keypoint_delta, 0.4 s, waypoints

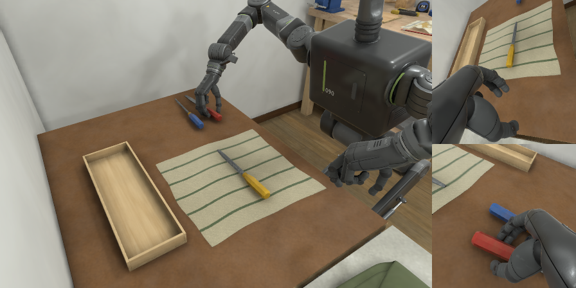R -31 600 990, 22 93 -31, -81 0 -58, 34, tips 15 21 124, 24 70 125, 7 69 126, -10 40 66, -21 39 59. L 285 469 467, 0 100 0, 86 0 -50, 50, tips 15 -14 124, 24 -79 125, 6 -79 126, -10 -40 66, -21 -39 60. Base. Camera 619, -2 60 80, 100 3 0

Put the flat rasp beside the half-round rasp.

R500500501489500489511500506t500507500i500491500m500491500r500500500l501501500 L500500499503501499495501503t500500500i500499500m500500500r500500500l500500500 B500500500
